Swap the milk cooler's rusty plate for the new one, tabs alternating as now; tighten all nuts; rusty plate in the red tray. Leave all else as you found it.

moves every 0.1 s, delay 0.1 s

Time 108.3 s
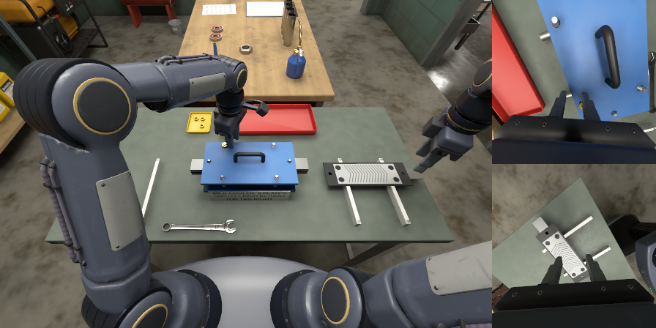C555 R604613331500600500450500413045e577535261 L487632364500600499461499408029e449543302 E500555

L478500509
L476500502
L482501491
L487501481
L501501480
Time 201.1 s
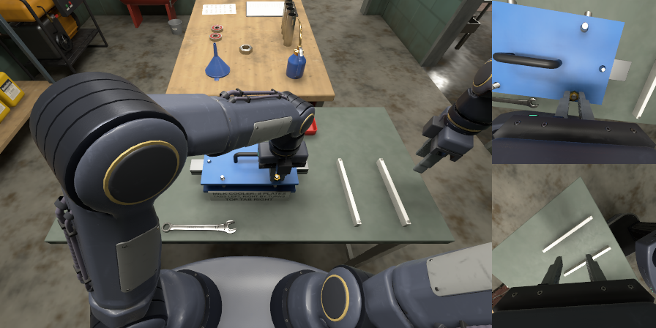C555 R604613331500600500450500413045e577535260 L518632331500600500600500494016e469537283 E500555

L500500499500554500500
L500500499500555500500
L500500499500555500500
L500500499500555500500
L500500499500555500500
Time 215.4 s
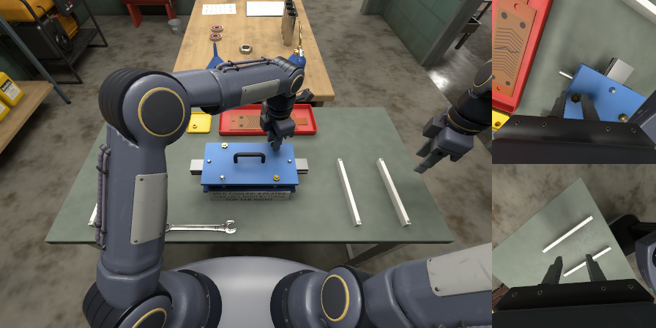C555 R604613331500600500450500413045e577535260 L518633361500600500537500407028e463551309 E500555

L483499507
L488499516
L499499521
L513499515
L521499507
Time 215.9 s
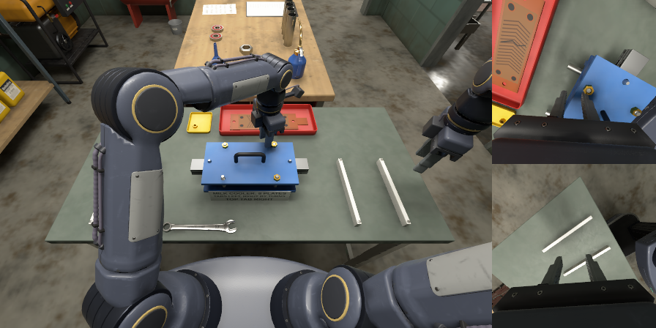C555 R604613331500600500450500413045e577535260 L513633365499600499537499407028e462552311 E500555

L521499500
L516499490
L510499481
L497498479
L484498484
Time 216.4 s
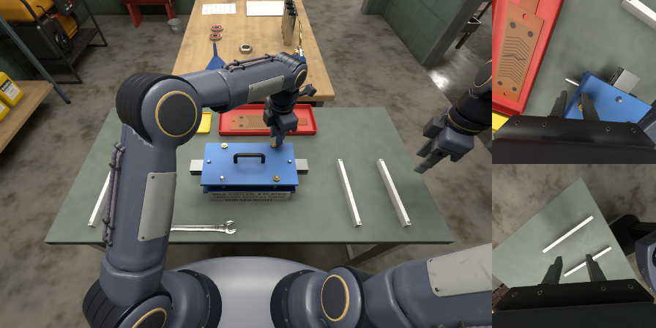C555 R604613330500600500450500413045e577535259 L521633365500600501537501407027e466554311 E500555

L477499490
L480499498
L484500508
L489499517
L501499520
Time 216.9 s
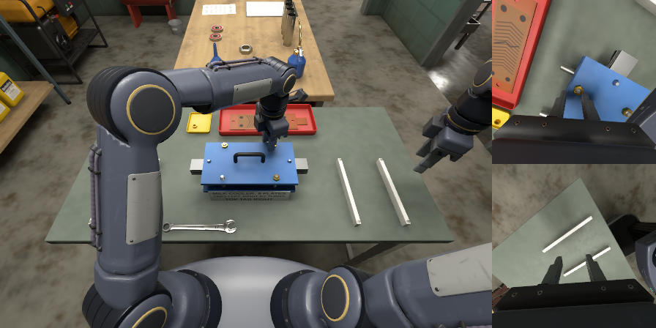C555 R604613331500600500450500413045e577535260 L513632361500600499537499407029e460550310 E500555

L513499513
L521499506
L521499500
L516499490
L511499481
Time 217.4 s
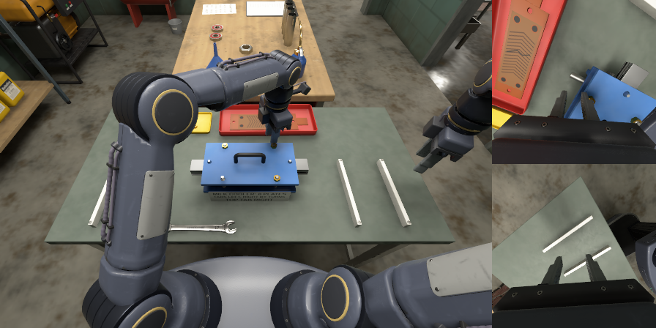C555 R604613331500600500450500413045e577535259 L518633368499600500537501407027e466555312 E500555

L498499477
L487499483
L487499488
L497499492
hold
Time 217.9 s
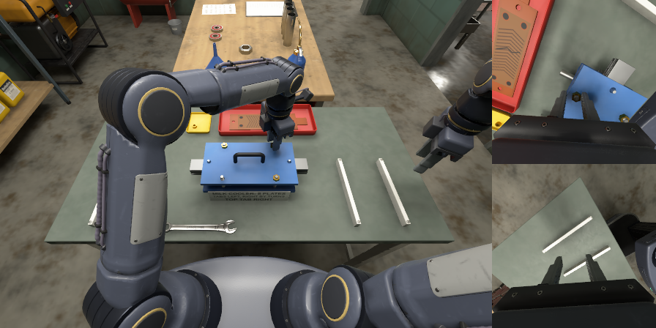C555 R604613331500600500450500413045e577535260 L518632361500600500538500407028e463550309 E500555

hold
hold
hold
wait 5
L499499499500478500500
L499499499500456500500
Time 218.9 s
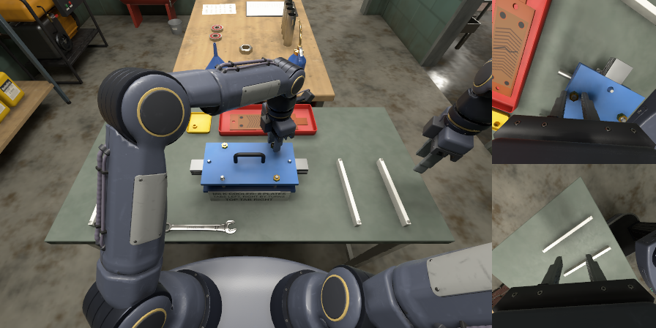C555 R604613331500600500450500413045e577535260 L518632360500600500537500407028e463550309 E500555

L500499499501448500500
L499499499501447500500
L499499498500448500500
L499499499500449499500
L499499499500449499500
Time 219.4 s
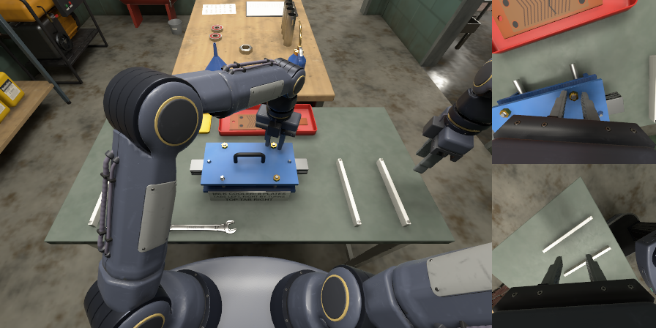C555 R604613331500600500450500413045e577535260 L518632360500600500597500474028e469548304 E500555

L499499499500447500500
L499500499500448500500
L499500499500447500500
L498499499500447500500
L499499499500448500500
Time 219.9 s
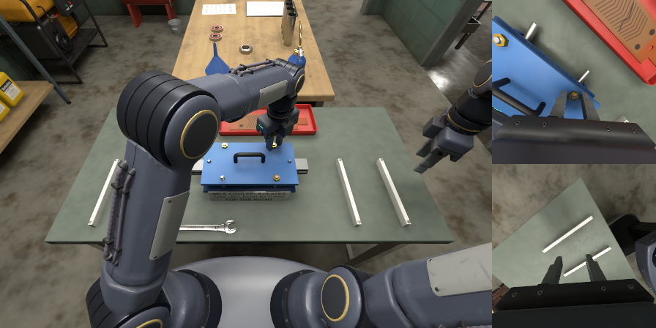C555 R604613331500600500450500413045e577535260 L518633360500600500576500565028e475548299 E500555

L499499499500448500500
L499499499500447500500
L499499499501447500500
L499500499501452500472
L499500499500471499500
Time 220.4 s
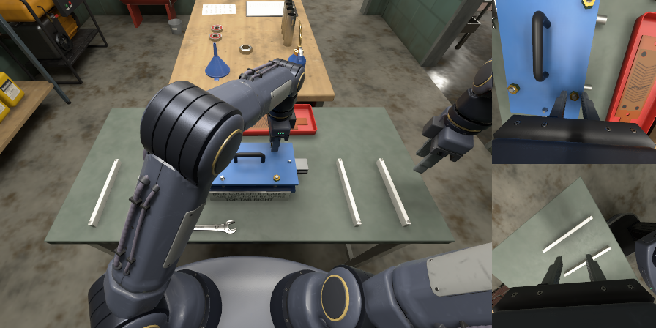C555 R604613331500600500450500413045e577535260 L518632360500600500486500599028e483548294 E500555

L499499500500490500500
hold
hold
hold
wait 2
L500499499500523500500
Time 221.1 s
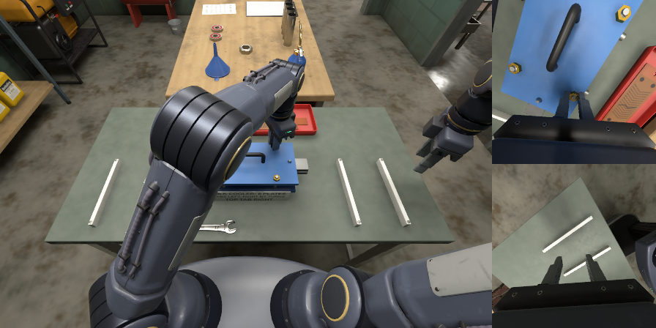C555 R604613331500600500450500413045e577535260 L518632360500600500461500592016e485549293 E500555

L500499499500546500500
L500499499500555499500
L500499499500555499500
L500499499500554500500
L500499498500556500500
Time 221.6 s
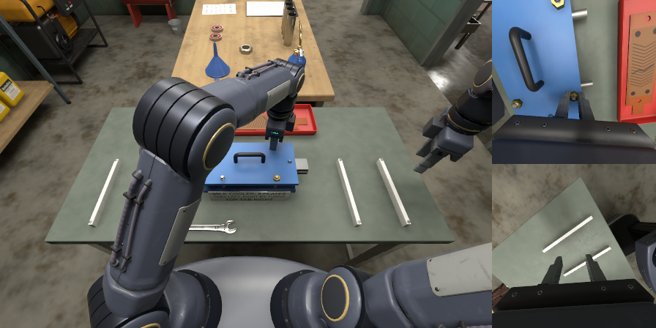C555 R604613331500600500450500413045e577535260 L518632360500600500533500595016e479548297 E500555

L500499498500555499500
L500499498500555499500
L500499498500556500500
L500499498500555500500
L500499498500555500500
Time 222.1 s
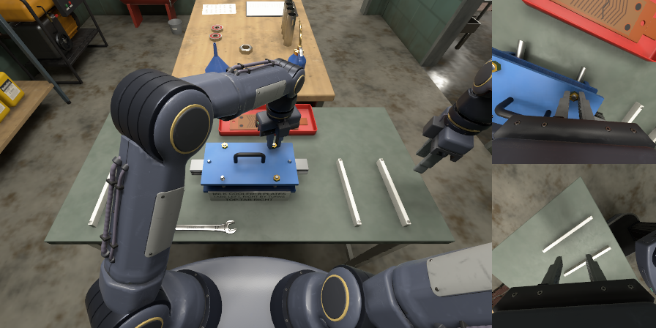C555 R604613331500600500450500413045e577535260 L518633360500600501598500520016e472548302 E500555

L499499498500552500500
L499499498499540500500
L499499498500527500500
L499499498500520500500
L499499498500519500500
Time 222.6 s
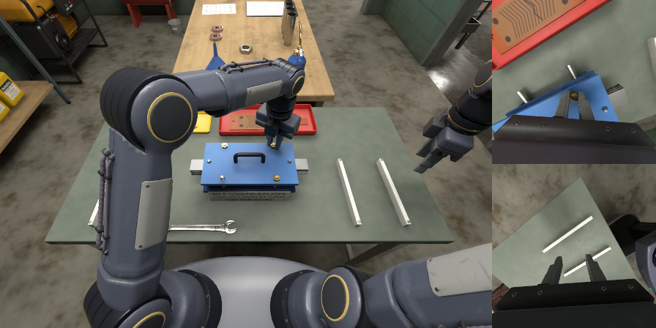C555 R604613331500600500450500413045e577535260 L518633360500600501583500444016e466549306 E500555

L499499498500520500500
L499499498500519500500
L499499498500519500500
L499499498500519500500
L499499498500519500500
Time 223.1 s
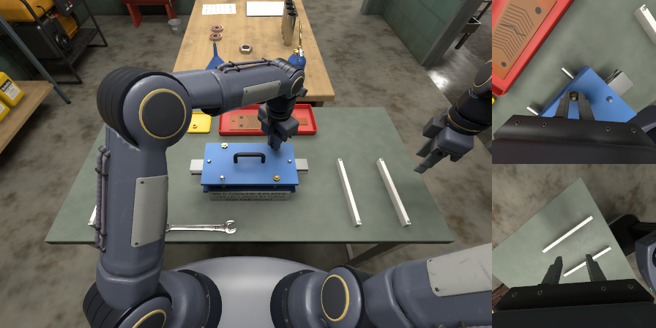C555 R604613331500600500450500413045e577535260 L518633360500600500559500419016e464550308 E500555

L499499498500519500500
L499499498500519500500
L499499498500520500500
L499499498500520500500
L499499499500519500500
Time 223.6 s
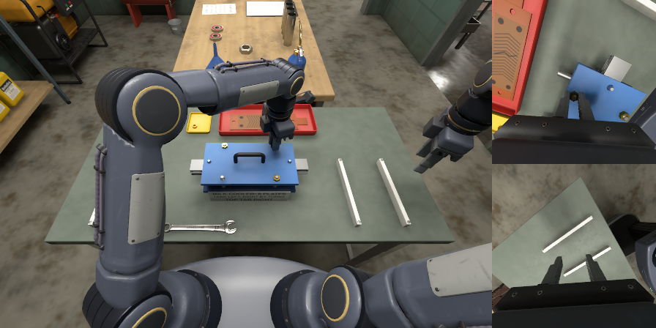C555 R604613331500600500450500413045e577535260 L518633360500600500528500404016e462551309 E500555

L499499499500519500500
L499499499500519500500
L499499499500519500500
L499499499500522501500
L499499499500535501500
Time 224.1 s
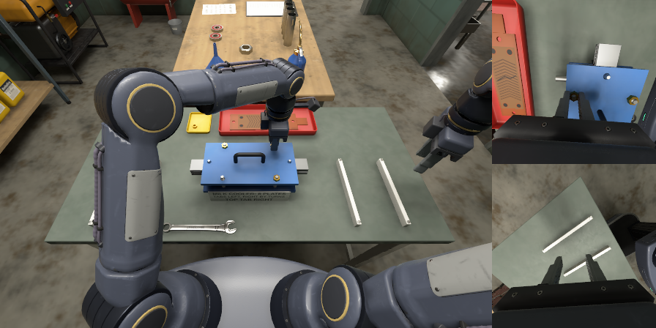C555 R604613331500600500450500413045e577535260 L518633360501600500495500400016e460552311 E500555

L499499499500548500500
L499499499500487500500
hold
hold
hold
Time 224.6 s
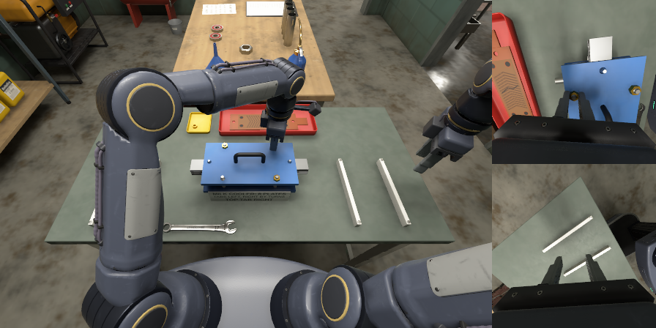C555 R604613331500600500450500413045e577535260 L518633360500600500484500401016e460552312 E500555

hold
L499499499500513499500
L499499499501525499500
L499499499501530500500
L500499499500529500500
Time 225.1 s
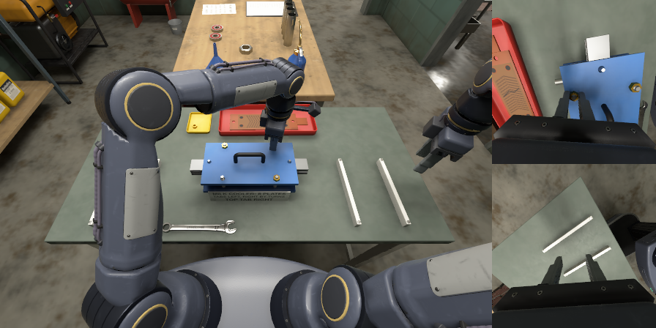C555 R604613331500600500450500413045e577535260 L518633360500600500470500405017e459553312 E500555

L499499499500519500500
hold
hold
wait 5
L498499499500502500510
hold
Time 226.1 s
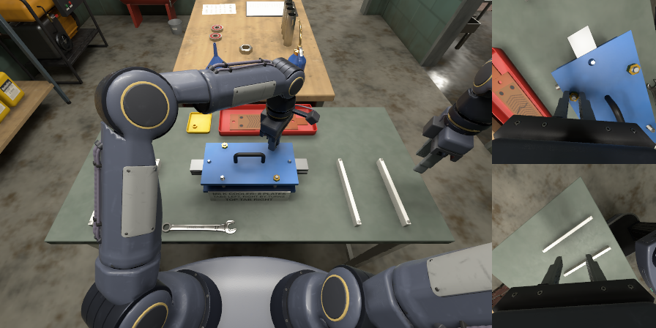C555 R604613331500600500450500413045e577535260 L518633360500600500446500416018e458553314 E500555

hold
hold
hold
hold
L500495499
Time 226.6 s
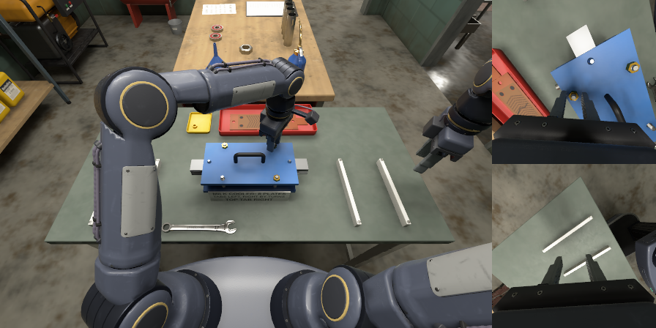C555 R604613331500600500450500413045e577535260 L518633360500600500445500416028e458553314 E500555

L499487499
L489483506501498500503
L470484518501493499500
L455489527500490499500
L449495531499489500500
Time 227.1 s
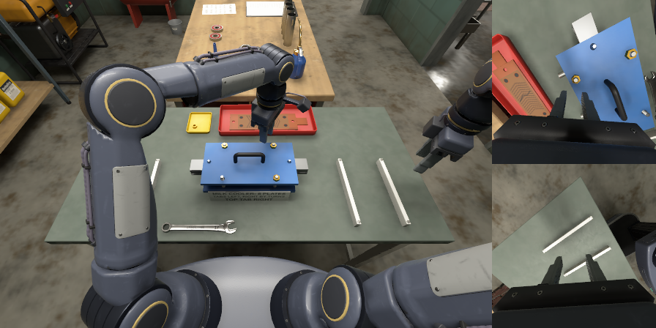C555 R604613331500600500450500413045e577535260 L510626365501600501451501413028e454552313 E500555

L448499533500488500503
L447500533500488500500
L447500532500489500500
L448502532500489500500
L449508532500488501500
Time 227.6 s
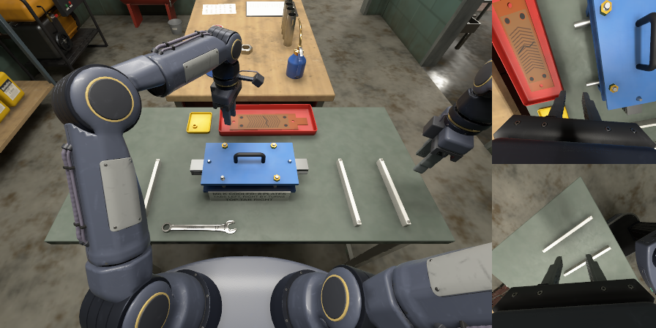C555 R604613331500600500450500413045e577535260 L482626383501600500470500404031e443555316 E500555

L450515532500488501500
L454523529501489500500
L455532527501490500500
L460538525501491500500
L463543523500491500500
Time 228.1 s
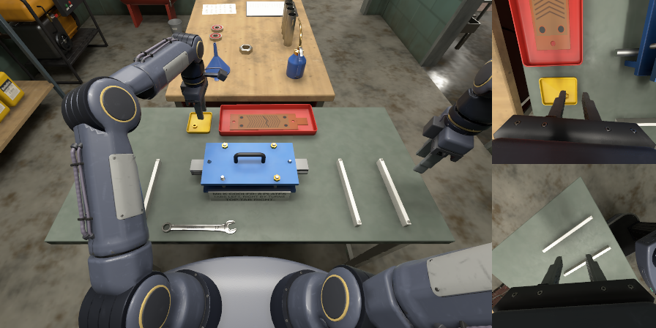C555 R604613331500600500450500413045e577535260 L456638400501600500491500400031e436565324 E500555

L473534517500494500500
L488516507
hold
hold
hold
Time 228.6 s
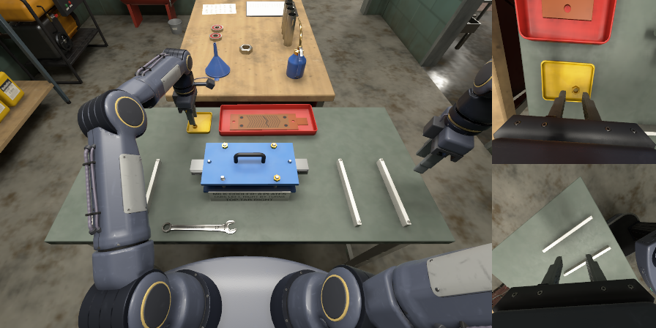C555 R604613331500600500450500413045e577535259 L447650406501600500498500400031e433576330 E500555

hold
hold
L501499499
hold
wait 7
L499507497500498501496
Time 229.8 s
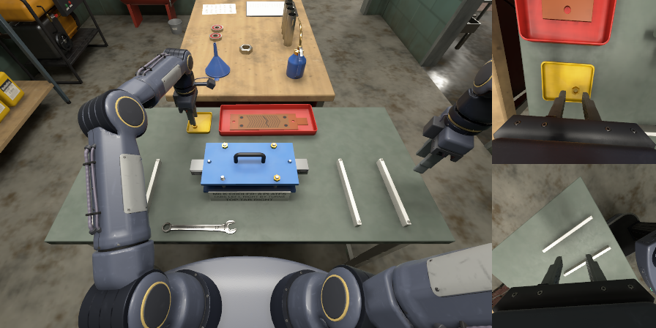C555 R604613331500600500450500413045e577535259 L448650406501600500498500400031e434576330 E500555

L498515495
L498516496
L498513498501499500500
L500508499
L500504499500500500500
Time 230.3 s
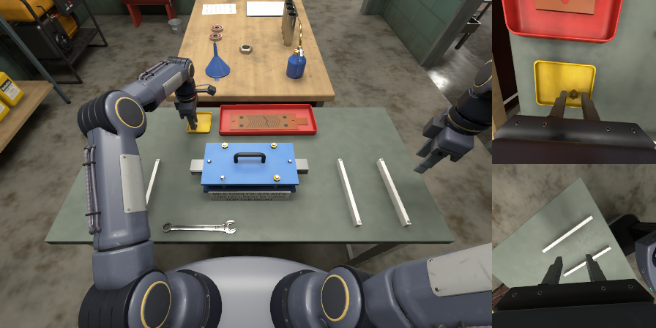C555 R604613331500600500450500413045e577535259 L447656405500600500500500400027e433577330 E500555

hold
L499500499500500500473
hold
L500499499
hold
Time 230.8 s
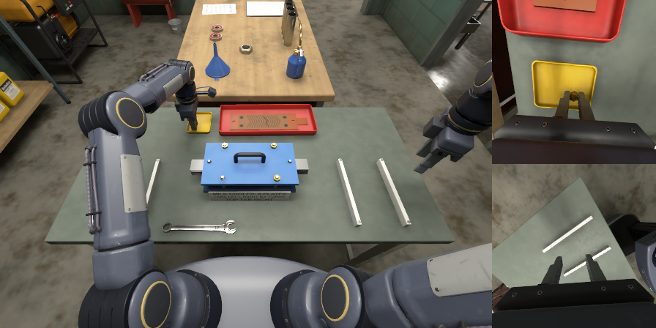C555 R604613331500600500450500413045e577535259 L447657405500600500500500400016e433577330 E500555

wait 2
L499490499
L500480498500497500500
L505470489500480500500
L509464478500461500500
L511461473500453499500
